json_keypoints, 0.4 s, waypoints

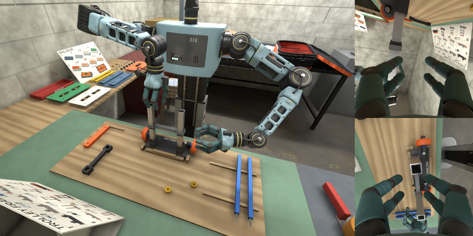R 380 -41 294, -1 -3 -100, -99 11 0, 39, tips 19 -28 131, 19 28 131, -19 27 131, -19 -27 131. L 410 156 186, 22 -97 -6, 95 23 -21, 39, tips 18 28 131, 19 -28 131, -19 -28 131, -19 28 131. Base. Camera 927 222 652, -78 -24 -58, -31 95 3
{"right": {"points": [380.8, -37.5, 414.2, 409.4, -44.0, 294.2, 350.5, -37.6, 294.4], "thumb": [18.7, -27.9, 130.5], "index": [18.6, 27.5, 130.9], "middle": [-18.6, 27.5, 131.0], "ring": [-18.6, -27.5, 131.0]}, "left": {"points": [383.2, 272.5, 193.1, 438.0, 162.5, 179.3, 381.6, 148.9, 192.0], "thumb": [18.4, 27.7, 131.4], "index": [18.6, -27.8, 130.8], "middle": [-18.6, -27.6, 131.3], "ring": [-18.6, 27.9, 130.9]}, "base": [0.0, 0.0, 0.000]}

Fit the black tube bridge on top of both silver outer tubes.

{"right": {"points": [430.3, -130.0, 478.8, 455.1, -145.4, 358.7, 402.0, -119.3, 359.0], "index": [18.6, 27.6, 130.9], "middle": [-18.6, 27.6, 130.9], "ring": [-18.6, -27.6, 130.9]}, "left": {"points": [383.5, 272.1, 193.4, 438.2, 162.2, 179.4, 382.0, 148.5, 192.1], "index": [18.6, -28.0, 130.8], "middle": [-18.6, -28.2, 131.2], "ring": [-18.6, 28.1, 130.9]}}
